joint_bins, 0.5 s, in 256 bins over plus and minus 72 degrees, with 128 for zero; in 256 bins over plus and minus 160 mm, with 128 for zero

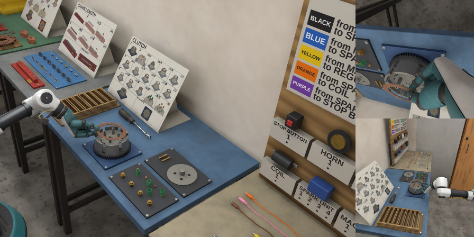R joints -1 29 100 -9 -65 -124, 462 -522 963, 72 -69 -7, -4 6 -100, 0, tips 15 40 124, 16 53 125, 7 45 63, -10 43 56, -22 42 51. Torso joints 432. Base. Camera -190 -1542 1852, 61 56 -57, 71 -70 7

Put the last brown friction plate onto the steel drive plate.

128 125 122 125 134 130 0 128 128 128 128 128 128 128 128 128 128 128 128 128 128 128 128 128 128 128
